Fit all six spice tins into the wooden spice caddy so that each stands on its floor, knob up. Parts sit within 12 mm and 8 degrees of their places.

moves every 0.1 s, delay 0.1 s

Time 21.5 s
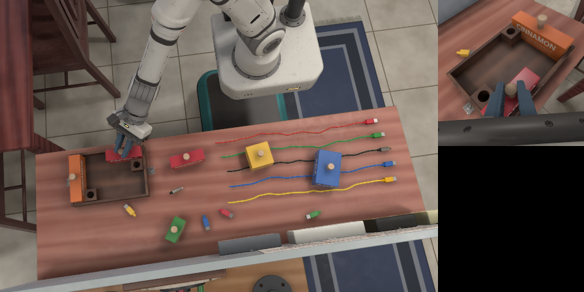C576 R426758305458568439418500557017e500641369

R503502500500500500509
hold
hold
R502497499
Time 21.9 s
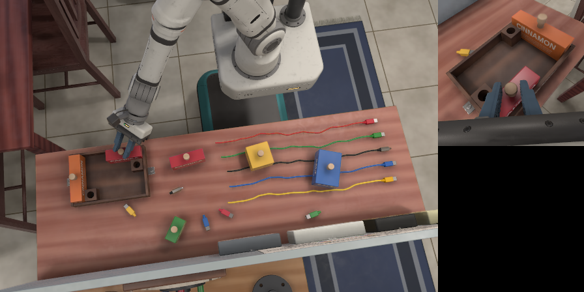C576 R426758305459568439418501557026e500641369

R502489499
R506480500500498500519
R513474500500495501500
R521476501500491501500
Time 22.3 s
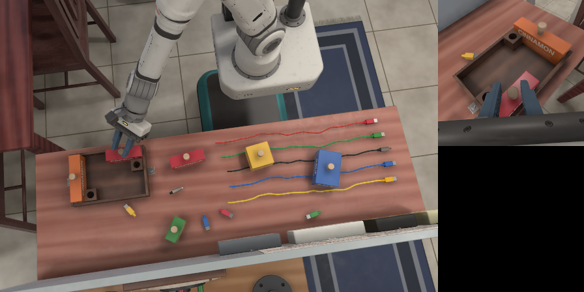C576 R428750305460568438416500554037e506638373

R531483501500486501500
R538491501500482500500
R543497502500480500500
R544501503500480499500
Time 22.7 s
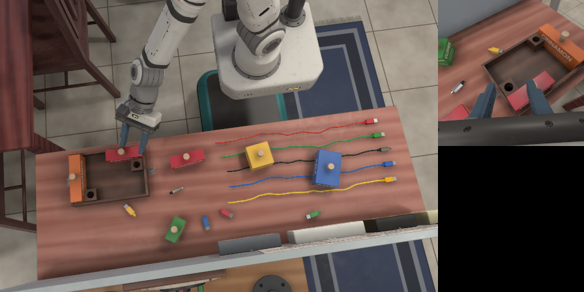C576 R442745305476568431406499533045e514635379

R545502503501480499500
R544502503501479499500
R543501502501479499500
R543504502500481499500
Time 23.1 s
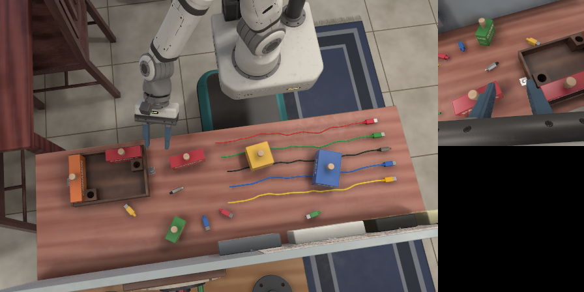C576 R460745307497569428400500504045e519634381

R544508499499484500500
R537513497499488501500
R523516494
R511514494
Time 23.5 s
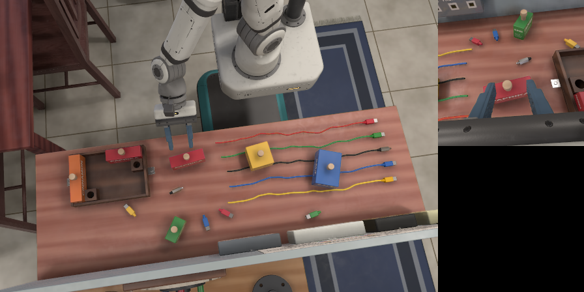C576 R474750306509569428401500487045e519634380

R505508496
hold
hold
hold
